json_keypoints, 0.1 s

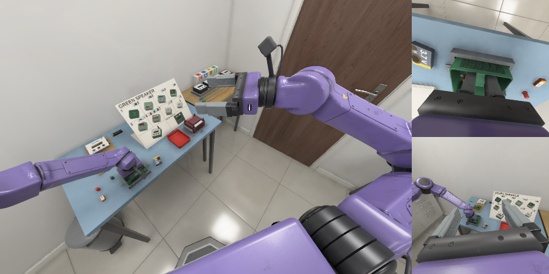R 418 -131 512, 59 78 -21, 81 -57 14, 94. L 565 212 33, 21 12 -97, -50 87 0, 23. Base. Head -19 48. Camera 124 -26 697, 63 -22 -74, -33 -95 0
{"right": {"points": [348.0, -225.3, 536.9, 372.2, -98.8, 504.2, 464.5, -163.7, 520.1]}, "left": {"points": [538.9, 197.5, 149.4, 554.0, 230.4, 33.0, 575.3, 193.5, 33.2]}, "base": [0.0, 0.0, 0.000], "head": [-0.332, 0.837]}

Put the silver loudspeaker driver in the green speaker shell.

{"right": {"points": [349.2, -225.1, 536.8, 373.3, -98.7, 504.0, 465.7, -163.6, 519.9]}, "left": {"points": [539.0, 197.4, 148.8, 550.4, 236.8, 32.4, 579.1, 186.9, 32.6]}}
